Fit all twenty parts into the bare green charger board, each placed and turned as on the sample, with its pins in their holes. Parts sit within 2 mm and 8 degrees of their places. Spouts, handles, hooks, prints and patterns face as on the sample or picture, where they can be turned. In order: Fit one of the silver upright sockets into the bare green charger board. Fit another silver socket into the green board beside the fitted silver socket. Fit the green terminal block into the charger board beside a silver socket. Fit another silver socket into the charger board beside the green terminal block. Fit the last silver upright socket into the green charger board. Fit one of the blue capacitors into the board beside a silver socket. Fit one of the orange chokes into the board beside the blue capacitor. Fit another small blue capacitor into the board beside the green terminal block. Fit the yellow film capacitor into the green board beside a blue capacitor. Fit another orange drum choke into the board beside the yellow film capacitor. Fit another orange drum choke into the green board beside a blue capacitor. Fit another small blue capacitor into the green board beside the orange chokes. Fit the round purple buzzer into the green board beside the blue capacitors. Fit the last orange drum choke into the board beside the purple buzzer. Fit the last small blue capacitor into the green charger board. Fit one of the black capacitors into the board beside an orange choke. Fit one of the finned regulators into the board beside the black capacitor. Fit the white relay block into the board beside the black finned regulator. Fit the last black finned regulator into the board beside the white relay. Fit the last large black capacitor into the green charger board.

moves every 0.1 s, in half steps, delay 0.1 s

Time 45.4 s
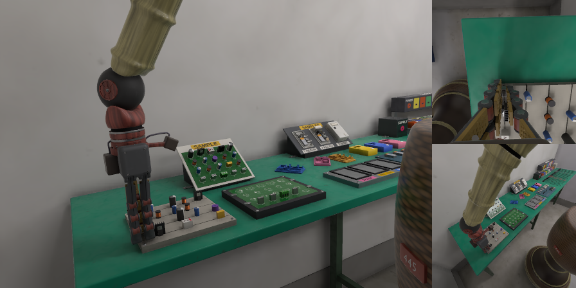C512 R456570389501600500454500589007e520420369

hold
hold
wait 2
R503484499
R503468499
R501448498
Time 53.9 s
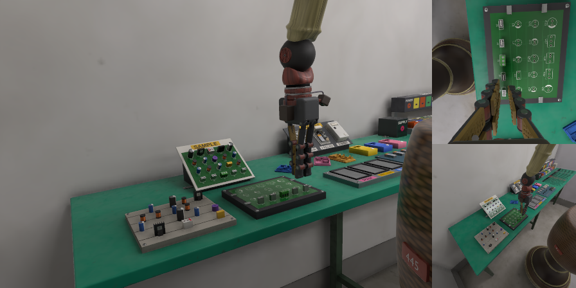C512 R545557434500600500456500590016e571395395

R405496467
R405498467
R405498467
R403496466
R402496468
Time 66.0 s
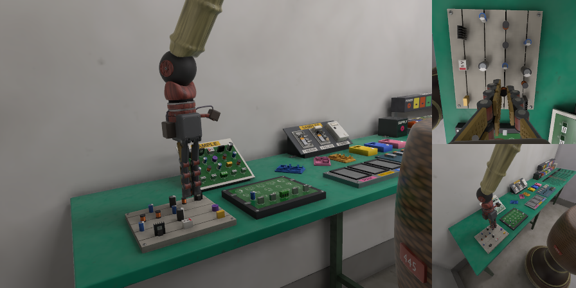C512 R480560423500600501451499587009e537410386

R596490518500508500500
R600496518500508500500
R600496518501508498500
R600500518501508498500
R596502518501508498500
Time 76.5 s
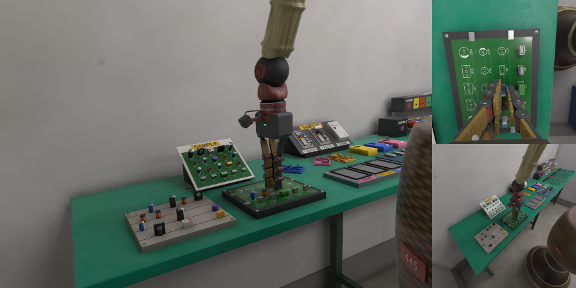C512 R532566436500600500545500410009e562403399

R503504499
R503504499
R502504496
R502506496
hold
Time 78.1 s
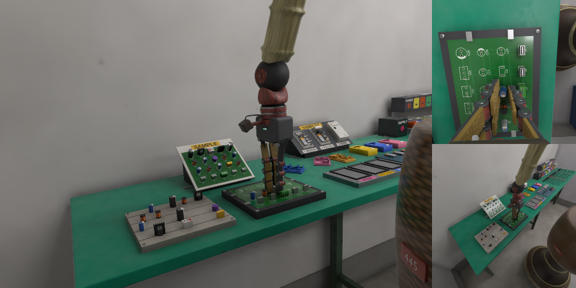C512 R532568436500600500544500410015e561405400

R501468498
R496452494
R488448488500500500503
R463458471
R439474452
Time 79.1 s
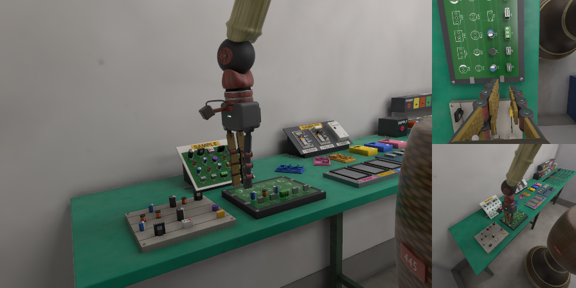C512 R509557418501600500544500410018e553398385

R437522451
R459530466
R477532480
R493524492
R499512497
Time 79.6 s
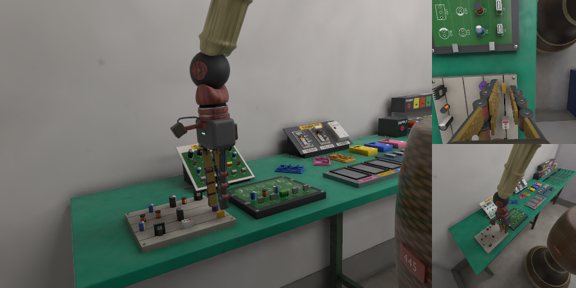C512 R496564408501600500544499410018e542405381

hold
hold
R501498498502498501500
hold
R501498498500500500500
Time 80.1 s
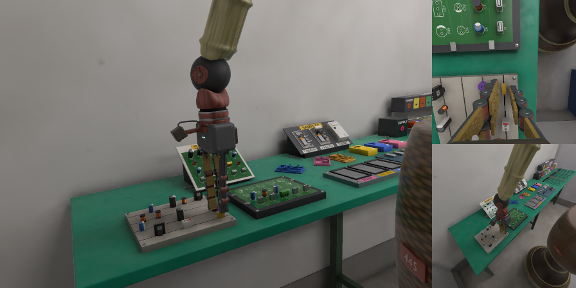C512 R496566408500600500545500410018e541406381

hold
R503498499
R503504499
R501512498
R501514498500502500500
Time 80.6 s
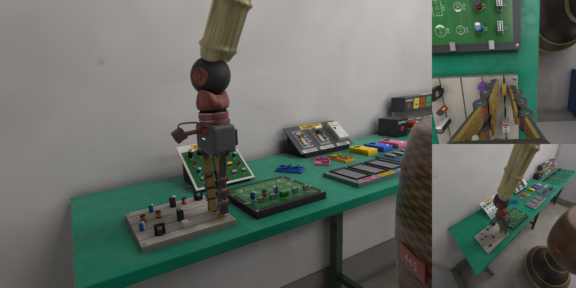C512 R496567408500600500544500410018e541406381

R502514496
hold
hold
hold
R503496499500500500482
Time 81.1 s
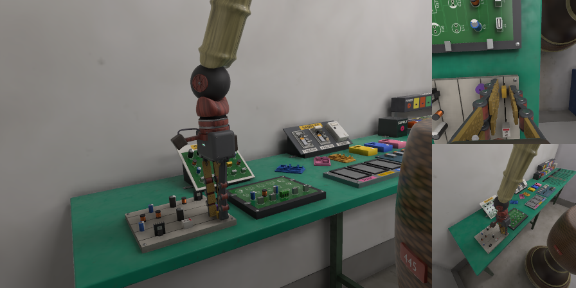C512 R496570408500600500543500410018e539409382

R503498499
hold
R501498498
hold
hold
hold
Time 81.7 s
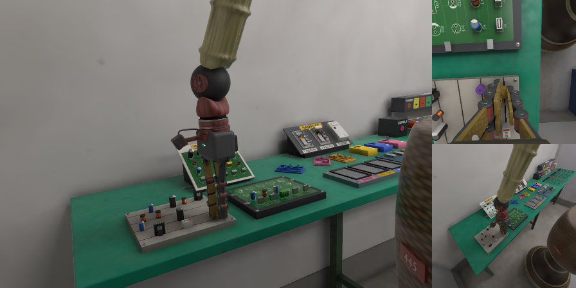C512 R496570408500600500543499410007e539409382

hold
hold
hold
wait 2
R501484498
R504470500
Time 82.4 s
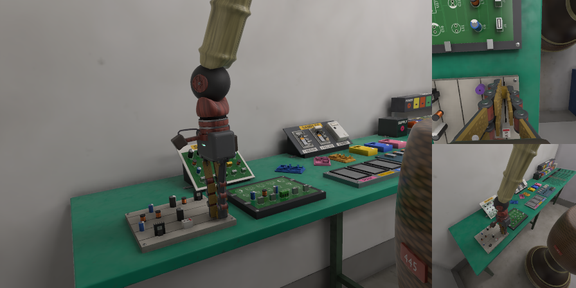C512 R496570408501600500543499410007e539409382

R514456507
R530450517
R550456534
R573472547
R582486556
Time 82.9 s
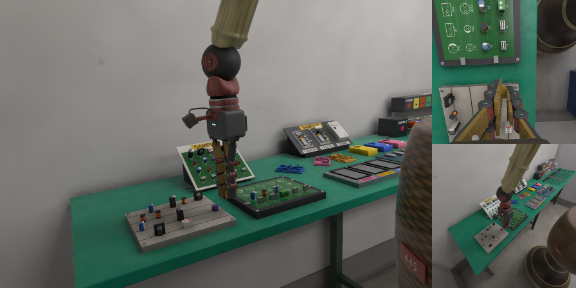C512 R504559414500600500543500410007e547401382

R585492558
R585496558
R584498555
R584500555
R583502554503500499500
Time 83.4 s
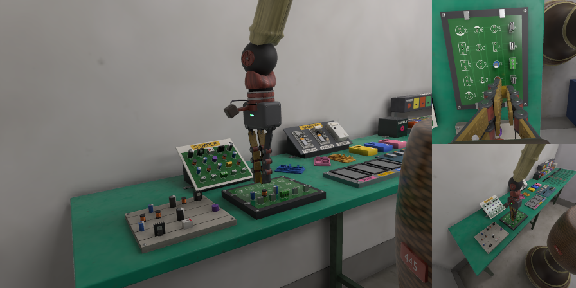C512 R526558430500600499543499410007e560398391

R572510549
R557518537
R532526520
R512528508
R503522499
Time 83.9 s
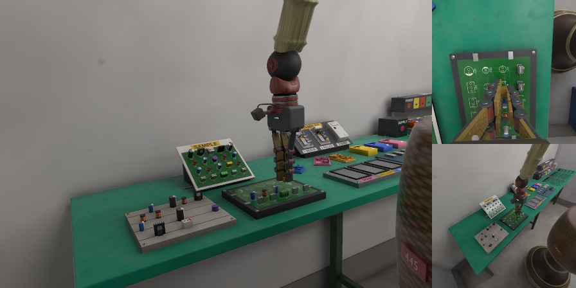C512 R541563440500600500543500410007e567400400

R501512498
hold
hold
R501496498
hold
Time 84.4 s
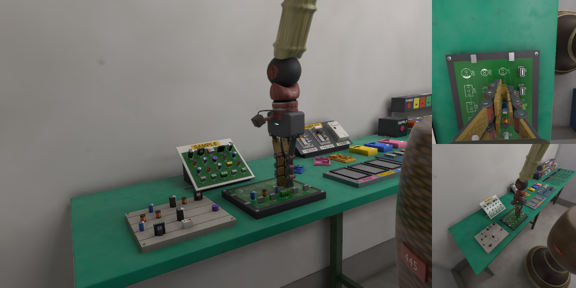C512 R541566440500600500543500410007e566403402

R501498498
R501500498
R501502498
R501504498
R503504499
R503504499
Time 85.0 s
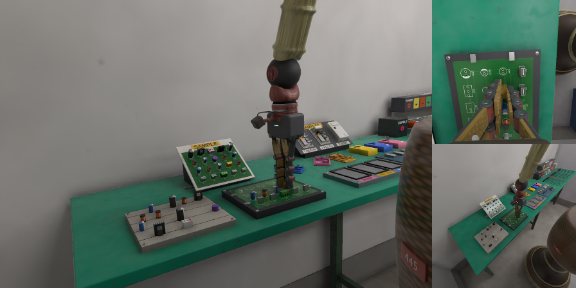C512 R540567440500600500543500410007e566404402

R502504496
R502502496
hold
hold
R501496498
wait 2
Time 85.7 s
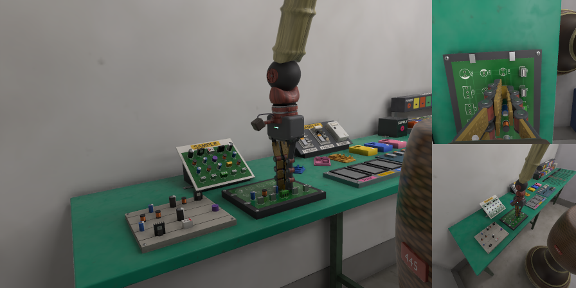C512 R540568440500600500543500410007e565405403

hold
hold
hold
hold
hold
R501496498500500500510
R501496498500500500506
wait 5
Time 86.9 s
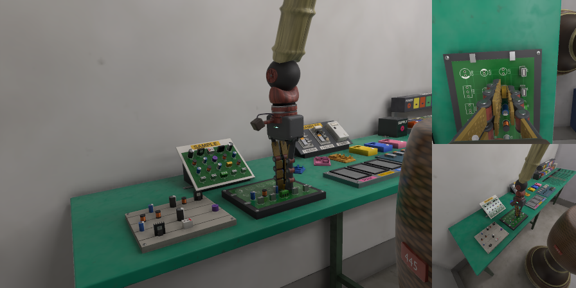C512 R540568440500600500543500410013e565405403

R504498497
hold
hold
R501494498
R501484498
R501472498
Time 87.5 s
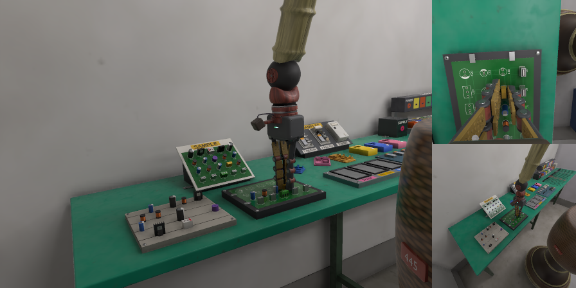C512 R540568440500600500543500410013e565405403

R499456497
R490448497500500500508
R461456494
R429472490
R406486487
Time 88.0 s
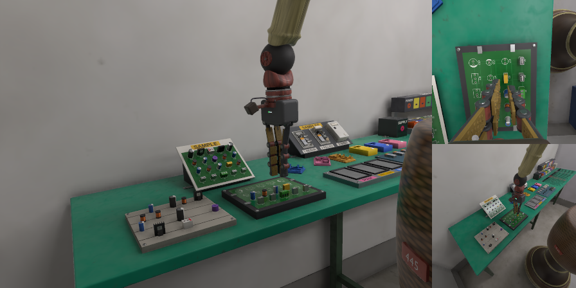C512 R535558439500600500543500410013e567398397

R397494487
R395496486
R395496486
R396496485
R395496486
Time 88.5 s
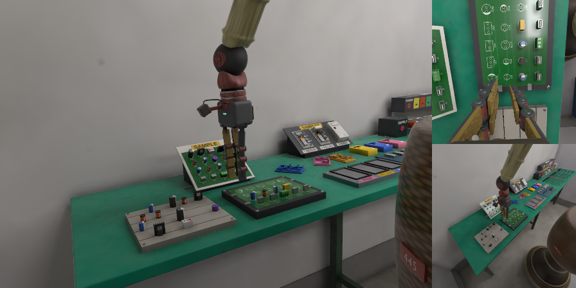C512 R506557436501600500543500410021e552403394

R395498486
R397500487
R408510488
R422520491501498503500
R448528492
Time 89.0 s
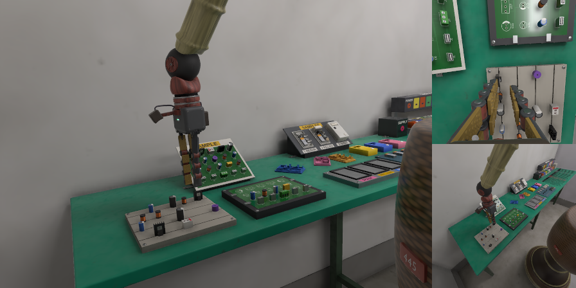C512 R479559433501600500543499410021e538411391

R474528494
R495522497
R503512499
R503504499
hold
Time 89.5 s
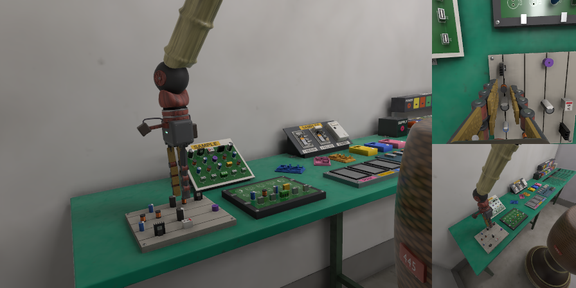C512 R473565432501600500544500410021e532418392

R501496498
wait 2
R503504499500502500500
R503512499
R504514497
R501512498
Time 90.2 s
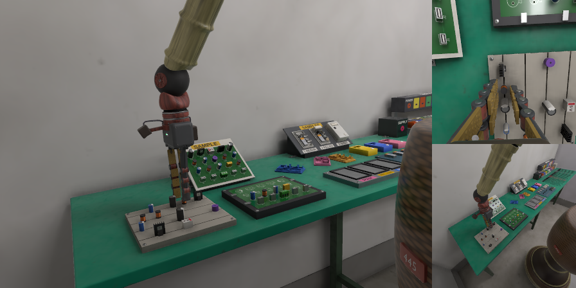C512 R473567432500600500543500410021e531420393

hold
hold
hold
R504496497500502500487
R504498497
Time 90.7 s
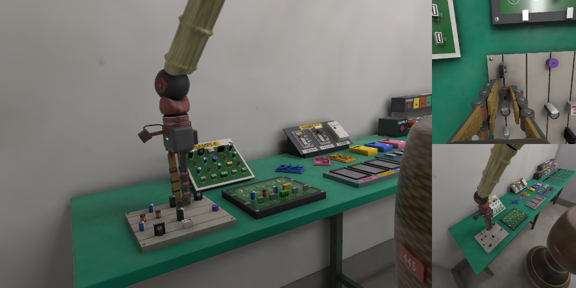C512 R473569432500600500543500410021e531421393

R501498498
hold
R501496498
hold
hold
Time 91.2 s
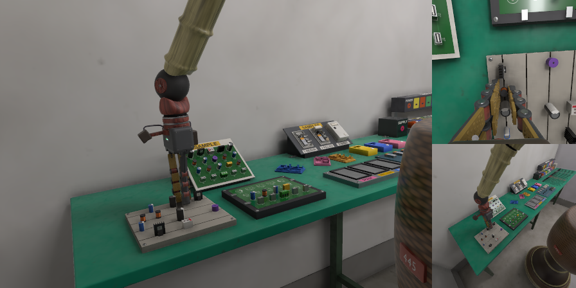C512 R473570432501600500543500410011e531421393

hold
hold
hold
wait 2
R501484498
R503470499
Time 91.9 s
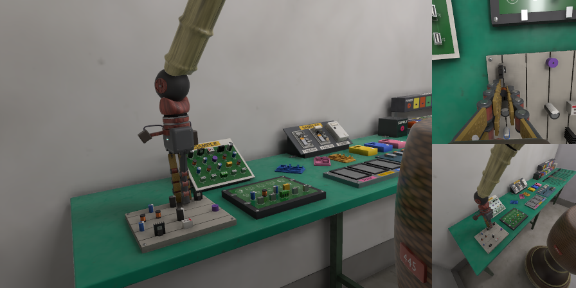C512 R473570432501600500543500410009e531421393

R509454500
R521448499
R547456505
R576472508
R597486512
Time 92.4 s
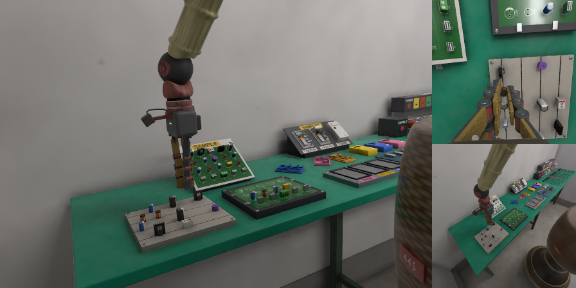C512 R478559433500600500543500410009e536413392

R602490515
R605496514
R603496513500502500500
R606496512
R606496512
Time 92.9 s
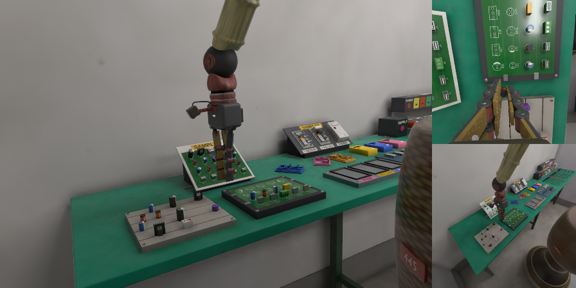C512 R505558437499600500542500409009e551404394

R605496514
R605498514
R605500514501502498500
R602500515
R590506511
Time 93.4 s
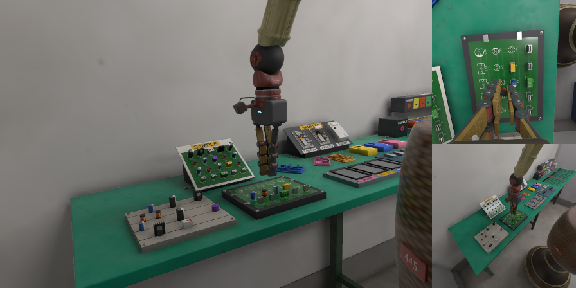C512 R533558441499600500541500409009e565399398

R572516508
R542526505
R517530502
R504524497
R501514498501500498500
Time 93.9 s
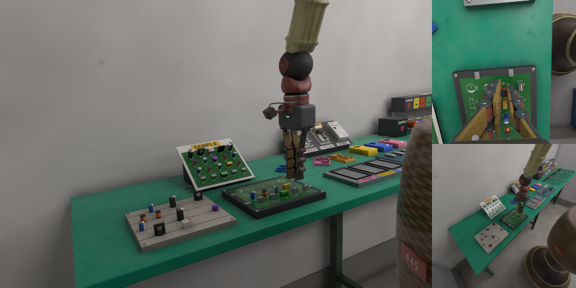C512 R548564444499600500541500409009e572401403

hold
hold
hold
R501498498
R501502498
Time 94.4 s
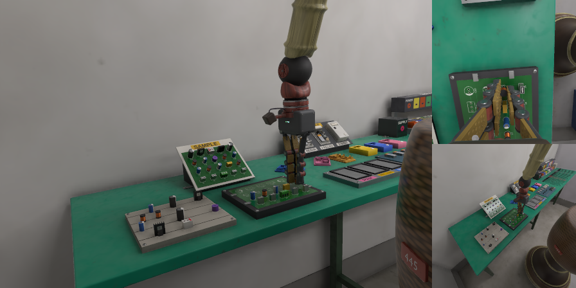C512 R548566444500600500541500409009e571403404

R501504498
R501504498
R501504498
R502506496
R502504496
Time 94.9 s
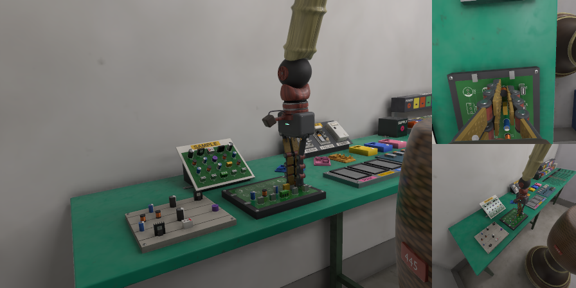C512 R548568444500600500541500409009e570404405

hold
hold
R503498499500502500506
hold
hold
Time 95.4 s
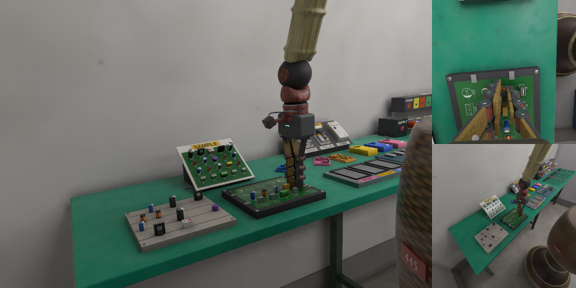C512 R548568444500600500540500408009e570404405

hold
R501498498
hold
hold
hold
R501484498
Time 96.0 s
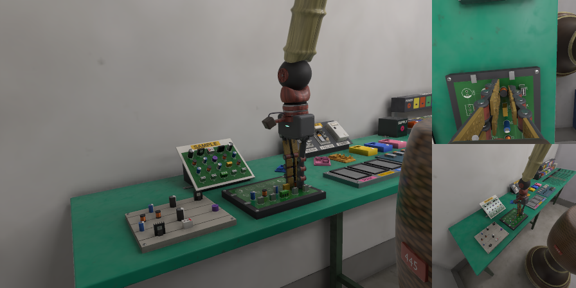C512 R548569444500600500540500408015e570405405

R501470498
R503450499
R500440496500500500506
R478444491
R455462482
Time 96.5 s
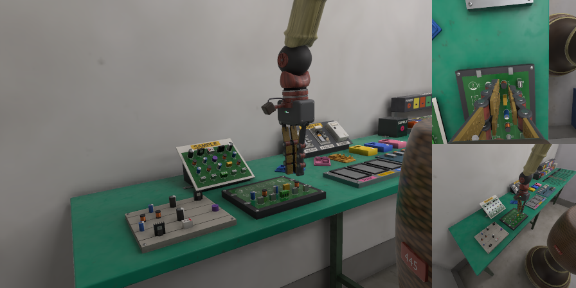C512 R548558443500600501540500408015e573398400

R430478475498498499500
R410488469
R403494466500498500500
R404498464
R403496466
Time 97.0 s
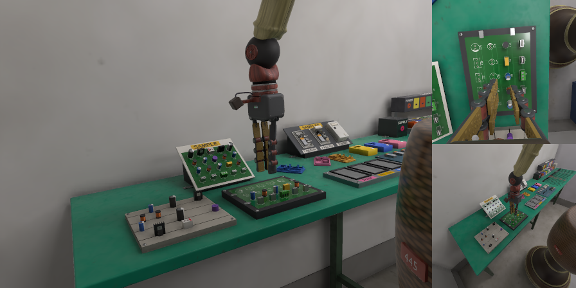C512 R526554436501600500541500409021e563397393

R403496466499498502500
R403496466
R403498466
R403498466
R403498466498498504500
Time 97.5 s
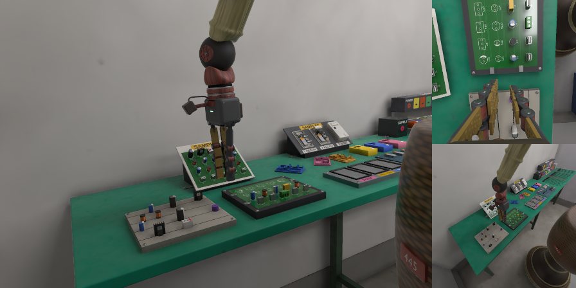C512 R499554427502600500542500409021e549401388

R403496466
R403496466
R405502467
R407508468501498503500
R420522472
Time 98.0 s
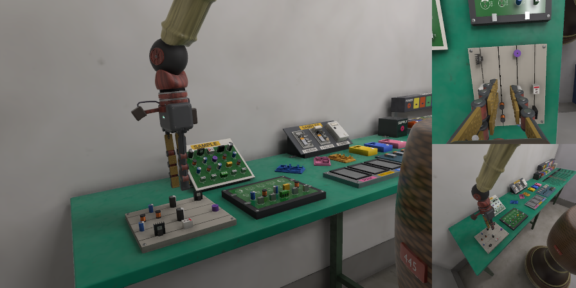C512 R472555418501600500543500410021e536408383

R438532476
R465536485
R486532493
R497522496
R501512498
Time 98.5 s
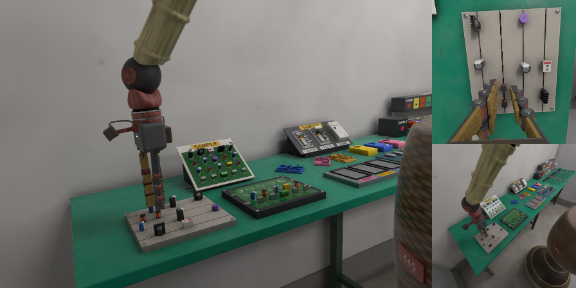C512 R460564414501600500544500410021e526418382

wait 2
R501496498
hold
R501498498
R503504499
R503512499
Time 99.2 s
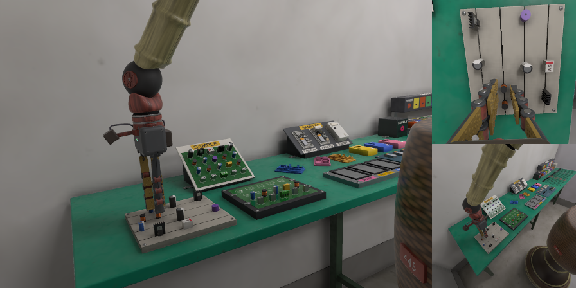C512 R460566414500600500544500410021e525420382

R504514497
R501512498
R501504498
hold
R502496496500500500486
